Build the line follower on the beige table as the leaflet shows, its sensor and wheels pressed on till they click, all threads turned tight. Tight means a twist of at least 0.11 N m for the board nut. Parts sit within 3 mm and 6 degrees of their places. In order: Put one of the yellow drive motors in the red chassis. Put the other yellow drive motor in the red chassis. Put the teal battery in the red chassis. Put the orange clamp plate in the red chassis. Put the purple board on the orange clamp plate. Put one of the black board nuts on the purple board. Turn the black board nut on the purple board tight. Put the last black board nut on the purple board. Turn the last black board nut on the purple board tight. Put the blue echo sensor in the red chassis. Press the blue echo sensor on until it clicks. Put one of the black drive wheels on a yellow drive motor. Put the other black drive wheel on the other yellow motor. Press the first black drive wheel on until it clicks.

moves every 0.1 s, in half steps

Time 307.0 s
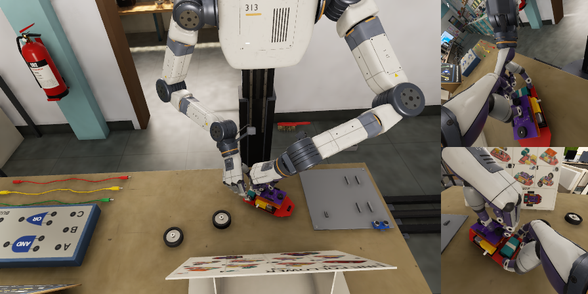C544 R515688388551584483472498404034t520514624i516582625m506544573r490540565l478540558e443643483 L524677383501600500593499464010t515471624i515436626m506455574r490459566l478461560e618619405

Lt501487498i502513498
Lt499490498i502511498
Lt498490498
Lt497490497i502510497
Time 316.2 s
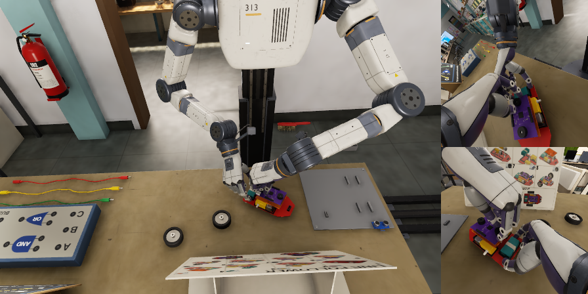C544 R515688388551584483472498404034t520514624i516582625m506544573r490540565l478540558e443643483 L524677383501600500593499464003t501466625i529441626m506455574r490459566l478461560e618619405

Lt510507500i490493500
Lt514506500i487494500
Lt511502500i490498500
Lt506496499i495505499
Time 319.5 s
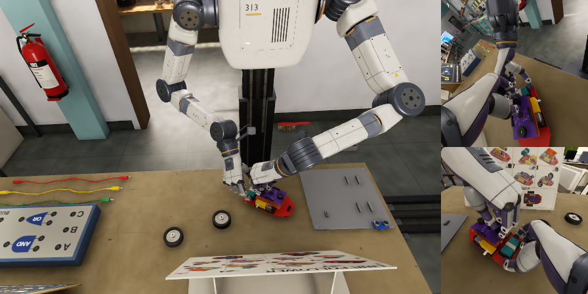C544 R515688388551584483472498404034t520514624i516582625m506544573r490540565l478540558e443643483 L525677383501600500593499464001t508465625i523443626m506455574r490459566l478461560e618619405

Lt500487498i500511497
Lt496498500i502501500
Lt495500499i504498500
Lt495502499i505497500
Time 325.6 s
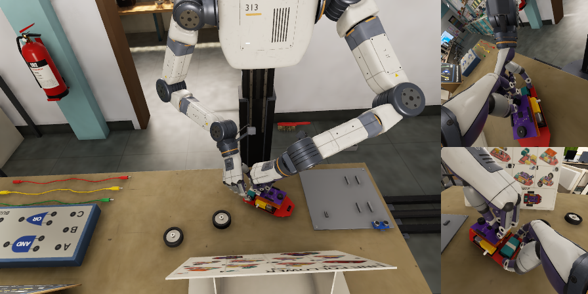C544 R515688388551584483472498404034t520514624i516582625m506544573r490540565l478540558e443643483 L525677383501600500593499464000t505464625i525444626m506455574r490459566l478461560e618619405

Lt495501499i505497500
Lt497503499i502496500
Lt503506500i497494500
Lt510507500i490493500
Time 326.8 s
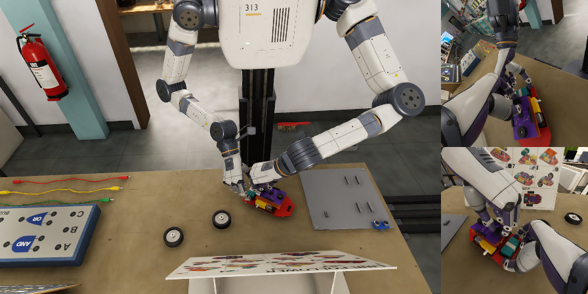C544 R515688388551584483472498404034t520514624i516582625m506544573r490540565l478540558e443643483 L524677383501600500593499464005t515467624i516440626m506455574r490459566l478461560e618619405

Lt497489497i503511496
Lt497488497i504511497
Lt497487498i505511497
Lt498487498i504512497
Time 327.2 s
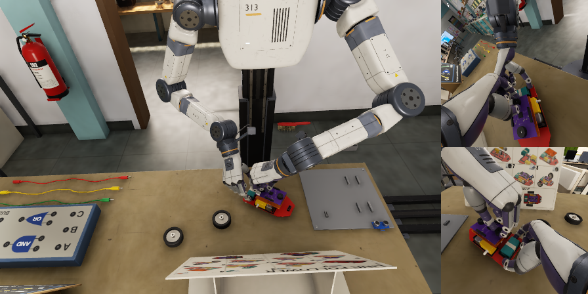C544 R515688388551584483472498404034t520514624i516582625m506544573r490540565l478540558e443643483 L525677383501600500593499464003t510466624i521441626m506455574r490459566l478461560e618619405

Lt499487498i502512497
Lt501487498
Lt496499500i502500500
Lt495501499i504497500
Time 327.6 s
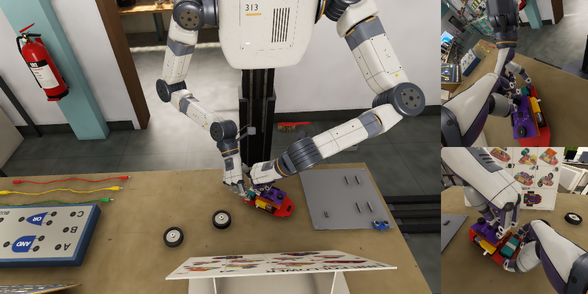C544 R515688388551584483472498404034t520514624i516582625m506544573r490540565l478540558e443643483 L525677383501600500593499464000t505464625i526445626m506455574r490459566l478461560e618619405

Lt496502499i504496500
Lt500505499i500494500
Lt507507500i493493500
Lt513507500i488493500
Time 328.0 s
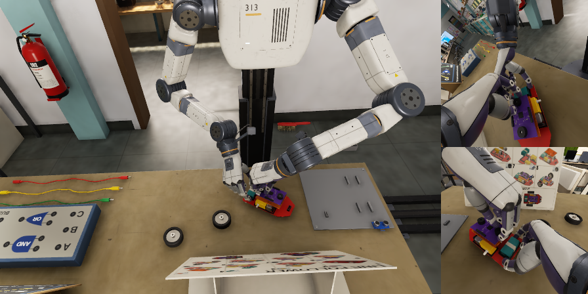C544 R515688388551584483472498404034t520514624i516582625m506544573r490540565l478540558e443643483 L524677383501600500593499464006t504468624i526439626m506455574r490459566l478461560e618619405

Lt513505500i488495500
Lt508499500i493502500
Lt503492499i498508499
Lt501487498i501513498
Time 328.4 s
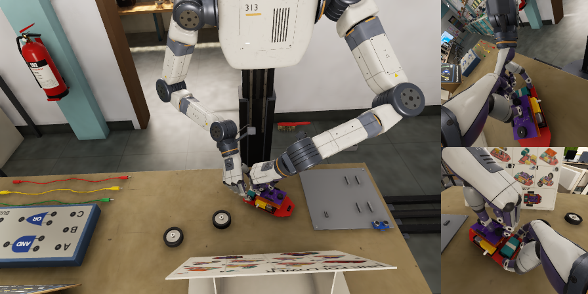C544 R515688388551584483472498404034t520514624i516582625m506544573r490540565l478540558e443643483 L524677383501600500593499464008t516469624i515437626m506455574r490459566l478461560e618619405

Lt498489498i502512498
hold
Lt497490498i502510497
Li503511496
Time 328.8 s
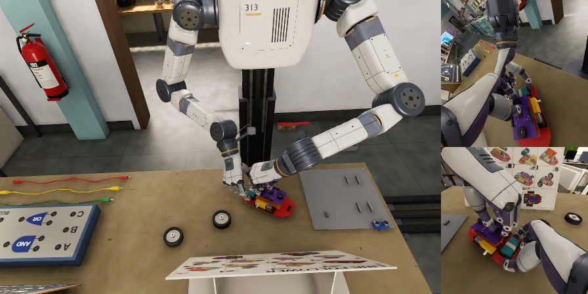C544 R515688388551584483472498404034t520514624i516582625m506544573r490540565l478540558e443643483 L524677383501600500593499464005t514467624i516440626m506455574r490459566l478461560e618619405

Lt497489497i504511496
Lt497488497i505511497
Lt497487497i504512497
Lt498486498
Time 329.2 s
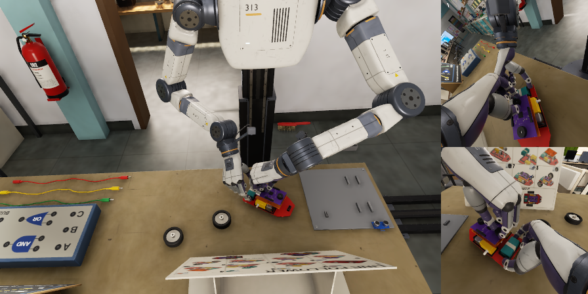C544 R515688388551584483472498404034t520514624i516582625m506544573r490540565l478540558e443643483 L525677383501600500593499464002t510466624i523442626m506455574r490459566l478461560e618619405

Li500511497
Lt495497500i502501500
Lt494499499i504499500
Lt493501499i505497500
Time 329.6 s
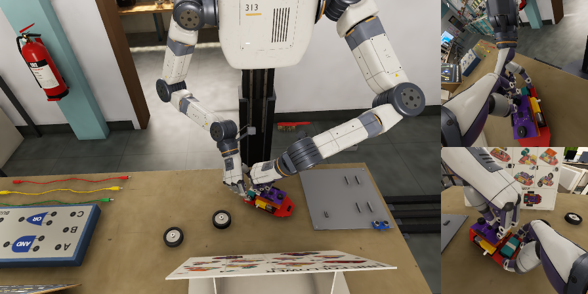C544 R515688388551584483472498404034t520514624i516582625m506544573r490540565l478540558e443643483 L525677383501600500593499464000t504465625i526443626m506455574r490459566l478461560e618619405

Lt498503499i502496499
Lt505506500i496494500
Lt511507500i489493500
Lt514506500i487495500
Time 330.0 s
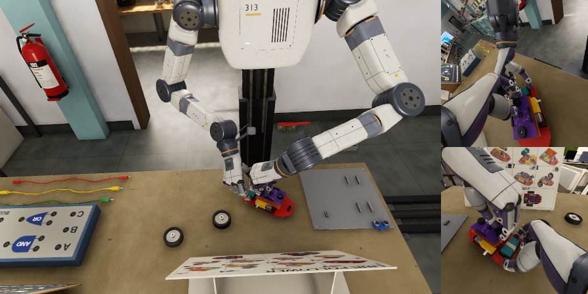C544 R515688388551584483472498404034t520514624i516582625m506544573r490540565l478540558e443643483 L524677383501600500593499464008t506469624i524437626m506455574r490459566l478461560e618619405

Lt510501500i491499500
Lt506495499i497506499
Lt502489498i501511498
Lt501488497i502513497
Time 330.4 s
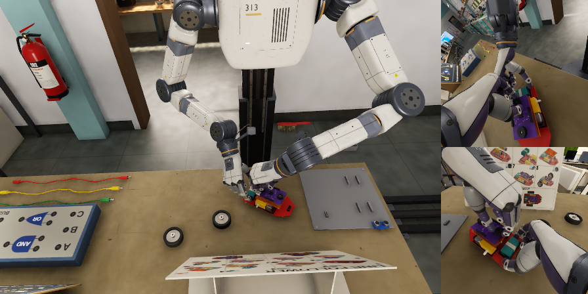C544 R515688388551584483472498404034t520514624i516582625m506544573r490540565l478540558e443643483 L524677383501600500593499464006t516468624i516438625m506455574r490459566l478461560e618619405

Lt497490498
hold
Lt496490498i502510497
Lt497489497i504511497
Lt496488497
Lt496488497i504512497
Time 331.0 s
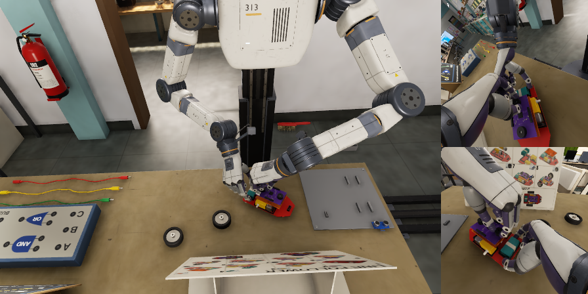C544 R515688388551584483472498404034t520514624i516582625m506544573r490540565l478540558e443643483 L525677383501600500593499464004t514466624i520440626m506455574r490459566l478461560e618619405

Lt496487498
Li502512497
Lt497487498
Lt497492498i501507498
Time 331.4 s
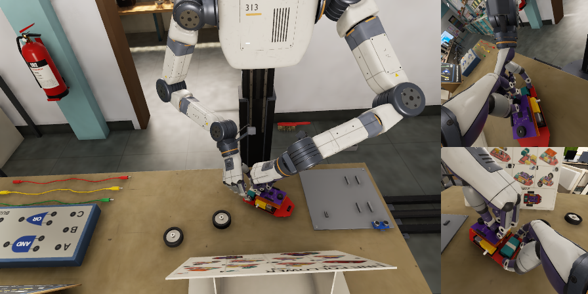C544 R515688388551584483472498404034t520514624i516583625m506544573r490540565l478540558e443643483 L525677383501600500593499464001t511465626i524444626m506455574r490459566l478461560e618619405

Lt493497499i503499500
Lt491501499i505495501
Lt493502499i503494501
L499502498502500499500t501505499i498493500
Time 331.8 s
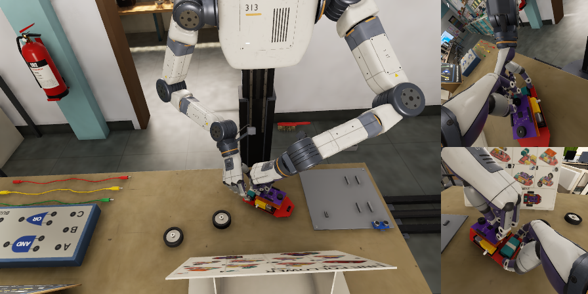C544 R515688388551584483472497404034t520514624i516582625m506544573r490540565l478540558e444643483 L524677383501600500593499464001t502465625i529442626m506455574r490459566l478461560e618619405

Lt508507500i491493500
Lt512506500i488494500
Lt499499500i501501500
Lt502501500i499500500m500501500
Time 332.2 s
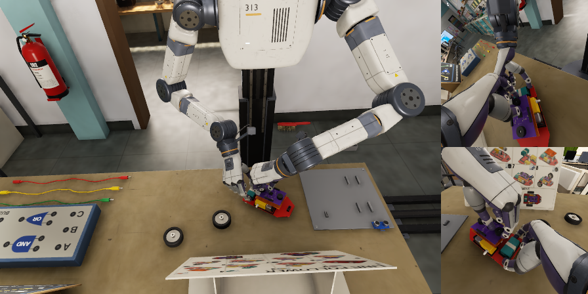C544 R515688388551584483472497404034t520514624i516583625m506544573r490540565l478540558e444643483 L525677383501600501593499464010t511470625i520435626m506455574r490459566l478461560e618619405

Lt504502500i496499500r500501500l501500500
hold
hold
Li498499499
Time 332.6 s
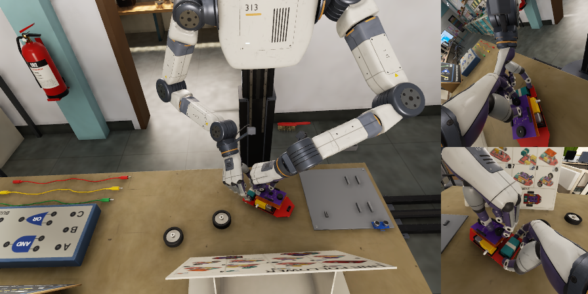C544 R515688388551584483472497404034t520514624i516583625m506544573r490540565l478540558e444643483 L525677383501600501593499464011t514472625i516435626m506456574r490459566l479461560e618619405

L499498498
L499488498
L499478498
L501478497
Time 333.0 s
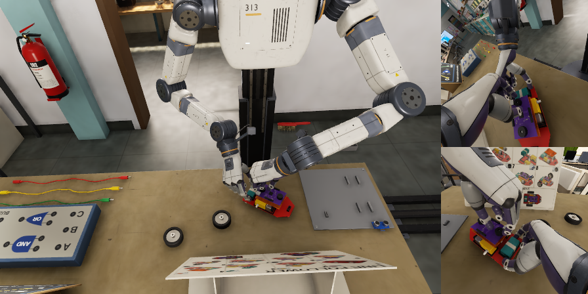C544 R515688388551584483472497404034t520514624i516583625m506544573r490540565l478540558e444643483 L525675383501600501593499464012t515472625i515434625m506456574r490459566l479461560e618618405

L499484498
L498492497
hold
hold
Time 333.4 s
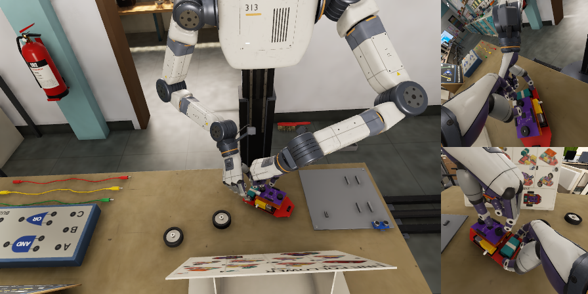C544 R515688388551584483472497404034t520514624i516582625m506544573r490540565l478540558e444643483 L525673383502600501593499464012t515472625i515434625m506456574r490459566l479461560e619617404

hold
Li500499500
Lt500506501i500492502m500501505
Lt500518502i501481503m498492527
Lt500531500i505470501m497466546
Lt501532498i505473499m498449544
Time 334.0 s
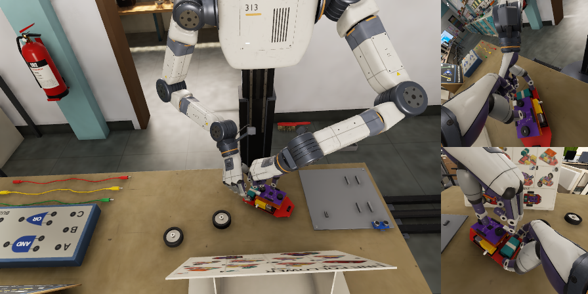C544 R515688388551584483472497404034t520514624i516583625m506544573r490540565l478540558e444643483 L524673383502600501593499464041t515488627i516415628m505449602r490459566l479461560e619617404

Lt501523497i506481497m501447524
Lt500512497i505489497
Lm502485499
Lt500502499m502492499
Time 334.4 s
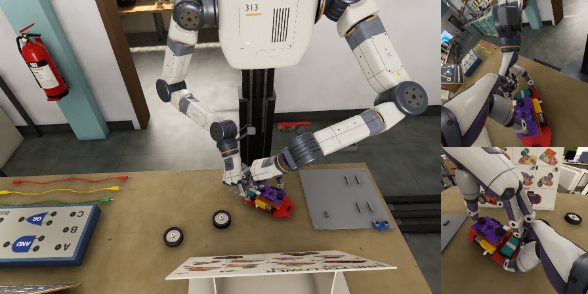C544 R515688388551584483472497404034t520514624i516582625m506544573r490540565l478540558e444643483 L525673383502600501593499464096t515511623i523396625m505400626r490459566l479461560e619617404

Lm501491498
L497500499500502500500t500483501i500512500m501509499
L497500499498508501500m500509499
L497500499499512503500t500484501i500511500m500510499
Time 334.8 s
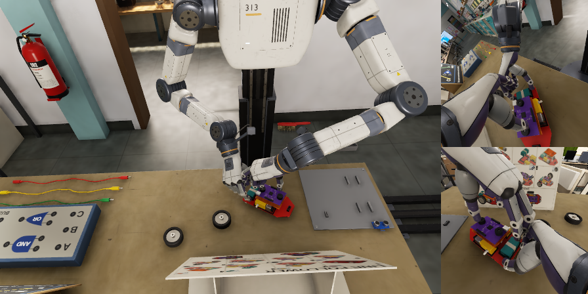C544 R515688388551584483472497404034t520514624i516583625m506544573r490540565l478540558e444643483 L525673383501600500593499463078t515499624i524406626m506405625r490459566l479461560e618617404

L499500498499512503500t500487500i500510500m500512500
L501502497498512501500t500485500i500513500m500512500
L501502497498514501500t500486500m500512500
L499502498500514500500t500489500i500511500m500512500
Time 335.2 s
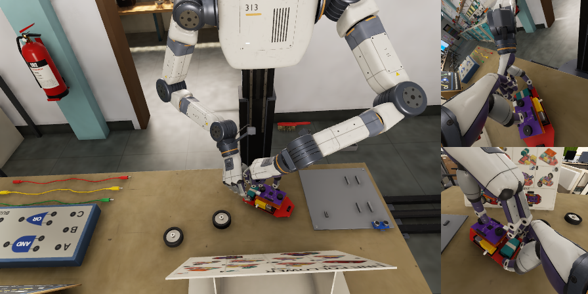C544 R515688388551584483472497404034t520514624i516583625m506544573r490540565l478540558e444643483 L525673383500600499589499455049t515483624i524419625m506419625r490459566l479461560e617617403

L499502498501512502500t500491500i500512500m500512500
L499502498498512501500t500493500i500512500m500511500
L499502498498512501500t500498499i500502499m500502499r500500499l500500499
L499502498498514501500t500499500i500503500m500503500r500501500l500501500
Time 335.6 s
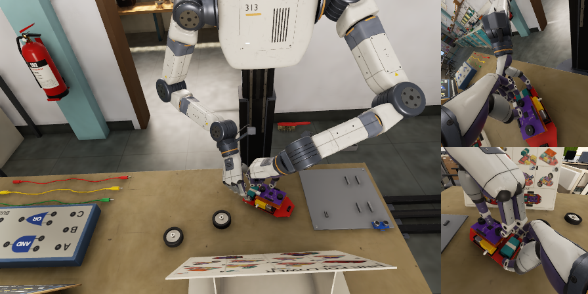C544 R515688388551584483472497404034t520514624i516583625m506544573r490540565l478540558e444643483 L524673383499600498585500447028t515474624i524432625m506431625r490459566l479461560e616617403

L501502497501514502500t500499500i500502500m500502500l500500499
L501502497499512503500t500493499i500506499m500505499r500500498l500500498
L499502498498512501500t500499500i500501500m500501500r500499500l501500500
L499504498498512501500t500495499i500502499m500503499r500499499l501500500
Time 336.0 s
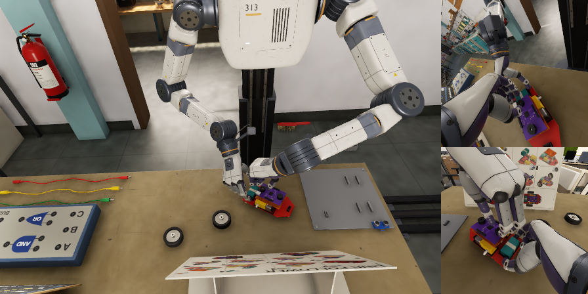C544 R515688388551584483472497404034t520514624i516583625m506544573r490540565l478540558e444643483 L524673383498600498580500440021t515471624i524435625m506434625r490460565l479461558e615617402

L499504498500512500500t500503501i500499501m500499501r500500501l500500501
L501504497500512500500l500500501
L499504498498514501500
L499504498499514503500t500501500
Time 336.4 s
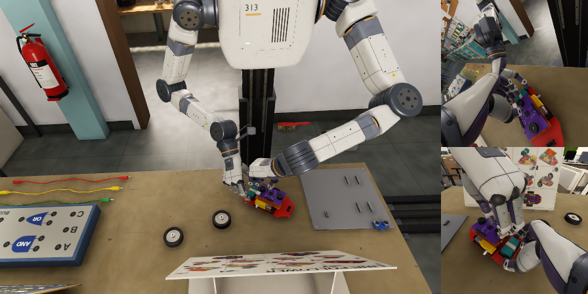C544 R515688388551584483472497404034t520514624i516583625m506544573r490540565l478540558e444643483 L524674383497600497574500433025t515473624i524434626m506433625r490460566l479461559e613616401

L499504498499512503500
L501504497500512500500
L501506497500512500500
L499506498498512501500
